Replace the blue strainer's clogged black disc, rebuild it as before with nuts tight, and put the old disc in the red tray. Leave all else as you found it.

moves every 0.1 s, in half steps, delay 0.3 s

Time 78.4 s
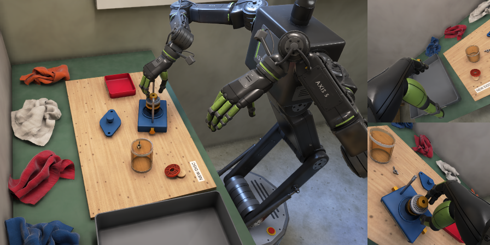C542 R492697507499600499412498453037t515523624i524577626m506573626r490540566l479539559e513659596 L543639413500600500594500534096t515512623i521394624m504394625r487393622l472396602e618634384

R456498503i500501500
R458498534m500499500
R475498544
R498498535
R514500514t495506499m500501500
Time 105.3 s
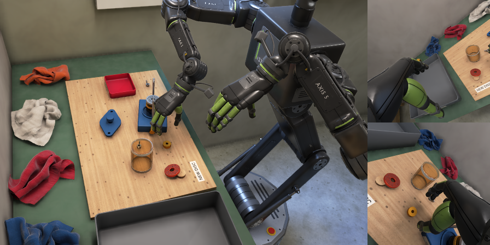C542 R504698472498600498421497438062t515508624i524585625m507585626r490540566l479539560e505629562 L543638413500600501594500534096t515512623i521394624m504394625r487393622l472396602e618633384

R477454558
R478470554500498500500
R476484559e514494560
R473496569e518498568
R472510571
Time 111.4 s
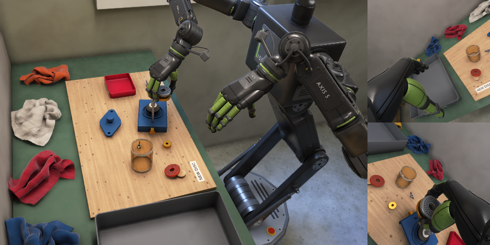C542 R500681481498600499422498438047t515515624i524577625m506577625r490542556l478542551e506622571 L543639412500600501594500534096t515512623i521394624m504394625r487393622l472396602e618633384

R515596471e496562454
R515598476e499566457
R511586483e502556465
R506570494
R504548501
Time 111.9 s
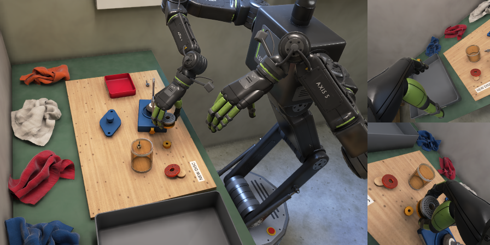C542 R504702471498600499421498438047t515515624i524577625m506577625r490542556l478542551e505633559 L543639412500600500594500534096t515512623i521394624m504394625r487393622l472396602e618633384

R501528503
R501516503
hold
hold
R501498503t500513498i500493499m500493498r500501500
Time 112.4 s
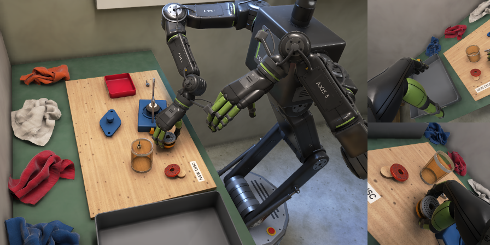C542 R506720469498600499421498438047t515515624i524577625m506577625r490542556l478542551e505645554 L543639413500600500594500534096t515512623i521394624m504394625r487393622l472396602e617634384

Rt500505500i500498500m500498500
Rt500499500i500501500m500501500r500499500
Rt500497500i500503500m500503500r500499500
Rt500495500i500505500m500505500
Rt500493500i500508500m500508500r500499504l500498504
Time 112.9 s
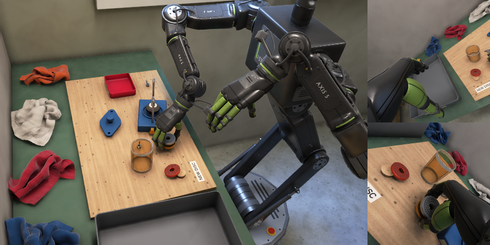C542 R506721469498600499421498438050t515513624i524578626m506578626r490542556l478542551e505645554 L543639413500600501594500534096t515512623i521394624m504394625r487393622l472396602e617634384

Rt500496500i500506500m500506500l500499503
Rm500503500r500499507l501498506
Rl500500503
Rr500500504l500500503
Rr500500502l500500502
Rr500500502
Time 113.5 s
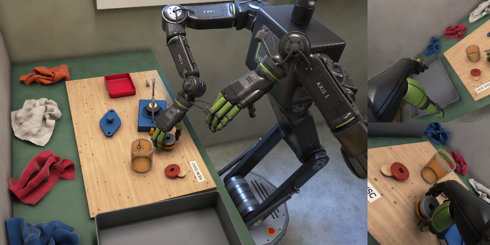C542 R506721469498600499421498438063t515508624i524586626m507586626r490540562l478540556e505645554 L543639413500600501594500534096t515512623i521394624m504394625r487393622l472396602e617634384

hold
R501496503l501500501
R501486503
R501472503l500499501
R501448503l500499501
R501426504e498450510
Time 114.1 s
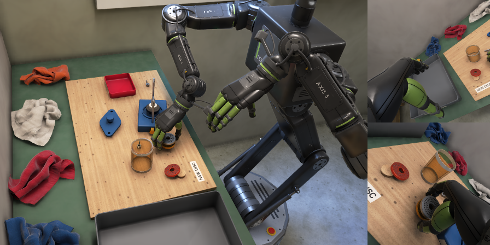C542 R506720469498600499421498438063t515508624i524586626m507586626r490540566l479540559e505645554 L543639413500600501594500534096t515512623i521394624m504394625r487393622l472396602e617634384

R495410513e499436521
R492404523e499438532 Le502498501
R488406538e502444548
R480404548e505440562
R476422559
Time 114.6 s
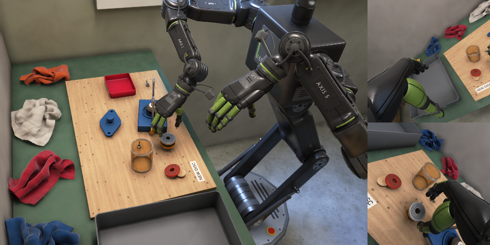C542 R505700471498600498421498438063t515508624i524586626m507586626r490540566l479539560e505632559 L543639412500600501594499534096t515512623i521394624m504394625r487393622l472396602e617634384

R472434564
R476454559
R478472554500498500500
R477486558
R473498567e516504568
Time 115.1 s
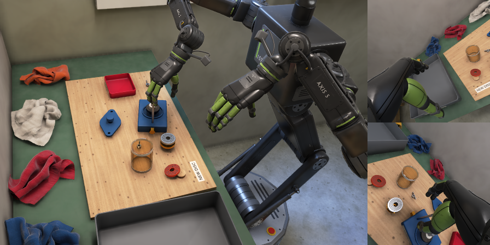C542 R499681485498600498421497438063t515508624i524586626m507586626r490540566l479539560e507622574 L543639413500600501594500534096t515512623i521394624m504394625r487393622l472396602e618633384

R473512569e518510568
R475526563e517520559
R482548543e508532537
R492562523e500534513
R499552508e496524499
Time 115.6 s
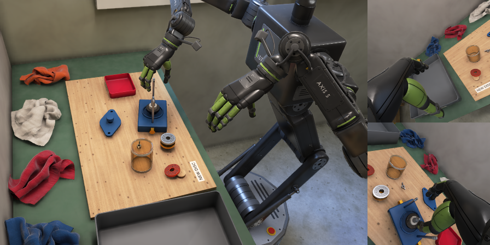C542 R492681501498600498422497438063t515508624i524586626m507586626r490540566l479539560e511622592 L543639413500600501594500534096t515512623i521394624m504394625r487393622l472396602e618633384

R501534503e496518499
R502514501
hold
hold
R504506501t500506500i500494500m500494500
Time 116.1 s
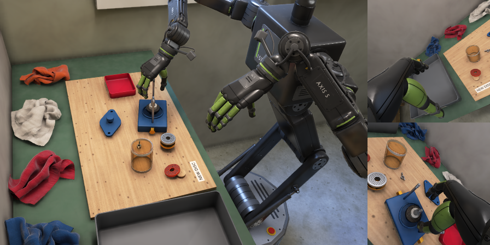C542 R490694505498600498422498438063t515508624i524586626m507586626r490540566l479539560e511629597 L543639413500600501594500534096t515512623i521394624m504394625r487393622l472396602e618633384

R504520501t500512500i500488500m500488500
R502536501t500507500i500492500m500492500
R502548501t501508500i499497500m500497499l500500499
R502546501t500502500i500497500m500497500l501500500
R501540503t500503500i500497500m500497500
R501528503t500506499i500495499m500495499l500501500
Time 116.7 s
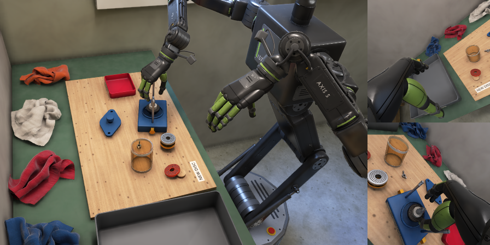C542 R490700505498600498422497438045t515517624i524576626m506576626r490540566l479539560e510634596 L543639413500600500594500534096t515512623i521394624m504394625r487393622l472396602e618633384

R503518503t501518496i499490498m500490497r500500497l500500498
Rt500500501i500501500m500501500r500500501l499500500e499500496
R501500503t500495501i500503501m500503501r500500501l500500501
Rt499490502m500505502
Rt500496500
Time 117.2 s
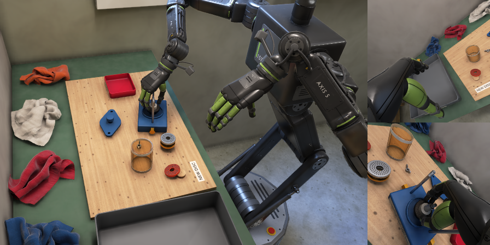C542 R490709505498600498422498438024t515529623i523568624m507568624r490540564l479539558e510638595 L543639413500600500594500534096t515512623i521394624m504394625r487393622l472396602e618633384

Rt500506500i500494500m500495500
hold
R502498501i500494500m500494500
Rt500505500i500494500m500495500
Rt500505500i500494500m500495500
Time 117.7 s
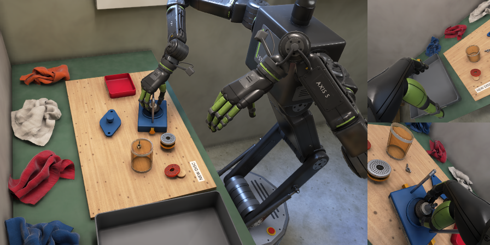C542 R490709505498600498422497438032t515523625i524570626m507571625r490540566l479539560e510638595 L543639413500600500594500534096t515512623i521394624m504394625r487393622l472396602e618633384

Rt500500499i500494500m500499500
Rt500504499i500498499m500498499
Rt501509497i499497498m500496498r500500498l500500498
Rt501514497i499496498m499494498r500500497l501500497
hold
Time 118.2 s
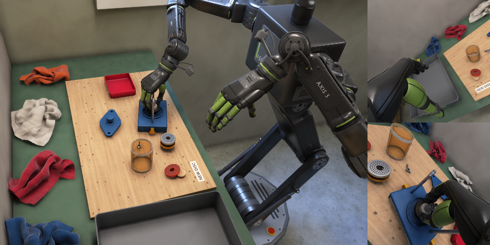C542 R490708505498600498422497438024t515526625i524563626m507566626r490540566l479539560e510638595 L543639413500600500594500534096t515512623i521394624m504394625r487393622l472396602e618633384

R501496503t501512497i499495499r500500497l501501497
R501486503t501511497r500500497
R501474503i499494498l500500498
R501462503r500500497l500500498
R501452503
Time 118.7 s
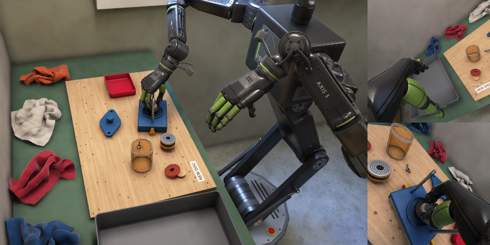C542 R490708505498600498422497438021t515529624i524564625m506566626r490540562l479540556e510637595 L543639413500600500594500534096t515512623i521394624m504394625r487393622l472396602e618633384

R501448503r500501497l500501498
R501446503e505468504
R502436507e508460507
R499426515r499501498l500501498
R499428532
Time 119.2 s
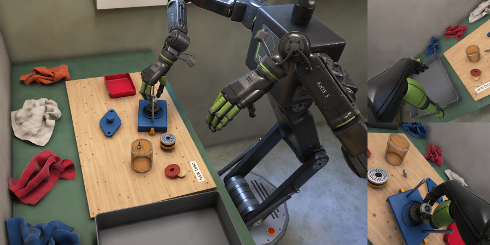C542 R490697505498600498422497438021t515529624i524564625m506566626r491541558l479541553e511631597 L543639413500600500594500534096t515512623i521394624m504394625r487393622l472396602e618633384

R497438548
R496460563r500502499
R496484571
R495496579
R496500582
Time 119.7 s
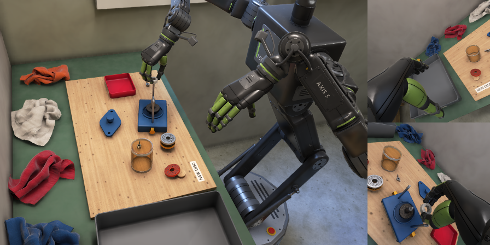C542 R490680511498600498422497438021t515529624i524564625m506566626r490542556l478542551e516624604 L543639412500600501594500534096t515512623i521394624m504394625r487393622l472396602e618633384

R497510567e545514552
R498524546
R499550532
R499578527
R499594527500502500500
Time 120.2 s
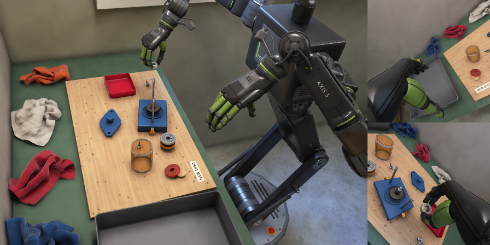C542 R488680532498600498422497438021t515529624i524564625m506566626r490543556l478542551e530629623 L543639413500600500594500534096t515512623i521394624m504394625r487393622l472396602e618633384

R500600528
R502600524
R501598520e495524496
R502582511t500511497i499495499m501494497e489518490
R503562503
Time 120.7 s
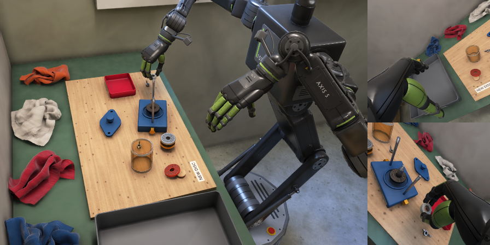C542 R488701539498600498421497438021t515529624i524564625m506566626r490543556l478542551e532637626 L543639413500600500594500534096t515512623i521394624m504394625r487393622l472396602e618633384

R503542499
R502524501
R502510501
hold
hold
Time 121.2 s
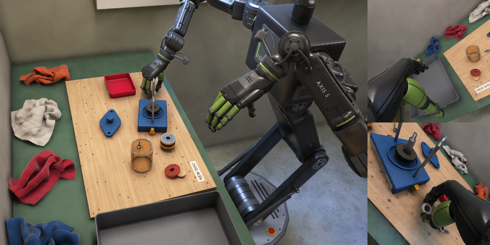C542 R488722542498600498421497438021t515528624i523564625m507566625r490543556l478542551e530643624 L543639413500600500594500534096t515512623i521394624m504394625r487393622l472396602e618633384

hold
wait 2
Rt500506499i500497499m500497499
Rt501500500i500500501m500499500
Rt500498500i500502500m500502500
Rt500496500i500504500m500504500
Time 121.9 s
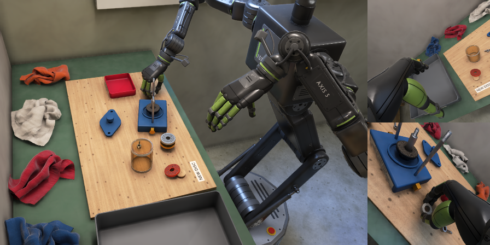C542 R488723542498600498421497438021t514528624i523563625m507566625r490543556l478542551e529643624 L543639413500600500594500534096t515512623i521394624m504394625r487393622l472396602e618633384

Rt500493500i500509499m500508500r500499502l500499501
Rr500496504l501497503
Rm499503500r500499505l501498505
Rt501499500r500499503l500499503
Rr500501505l500500502
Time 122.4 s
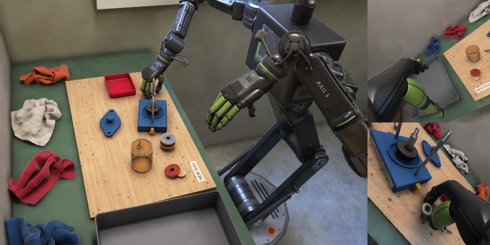C542 R488723542498600499421497438030t514524624i524568625m507570625r490543556l478542551e529643624 L543639413500600500594500534096t515512623i521394624m504394625r487393622l472396602e618633384

Rl500500502
hold
Rr500500502l500500502
hold
R502490501t500488500i500512500m500512500r500499501l500500502
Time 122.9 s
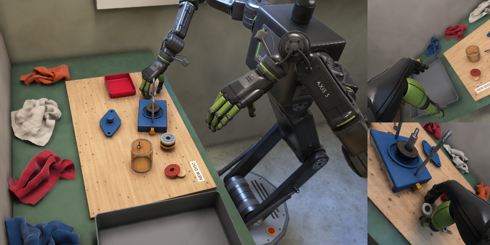C542 R488723542498600498421497438038t515520624i524573625m506574625r490541564l478539556e529643624 L543639413500600500594500534096t515512623i521394624m504394625r487393622l472396602e618633384

R502478501r500499501
R500458500
R499434502i500503500l501500501
R501414498
R504402489
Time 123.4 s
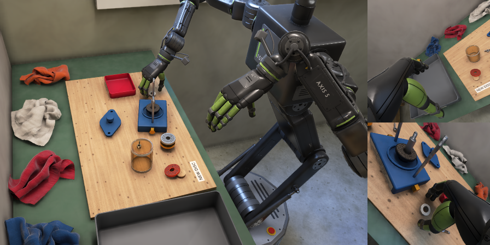C542 R488720542498600498421497438058t515510625i524584625m506584625r490540566l478539559e530642624 L543639413500600500594500534096t515512623i521394624m504394625r487393622l472396602e618633384

R503398480
R503396474e491464490
R504400465e482458481
R504414459
R505438451
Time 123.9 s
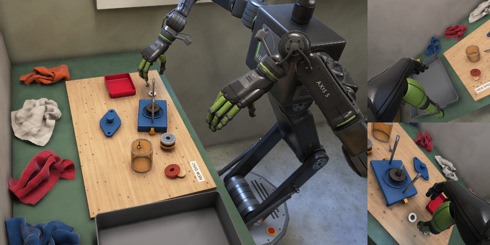C542 R488696539498600498421497438062t515508624i524585625m506585625r490540566l479539560e533636627 L543639413500600500594500534096t515512623i521394624m504394625r487393622l472396602e618633384

R505466444
R506484432
R506494419e449474428
R507506424
R507520441500498500500
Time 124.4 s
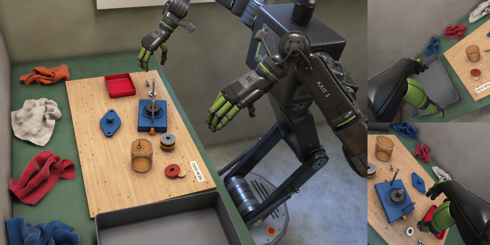C542 R489678523498600498421497438062t515508624i524585625m506585625r490540566l479539560e522626615 L543639413500600500594500534096t515512623i521394624m504394625r487393622l472396602e618633384

R507540458
R506558466
R504556478
R502542490
R501524498
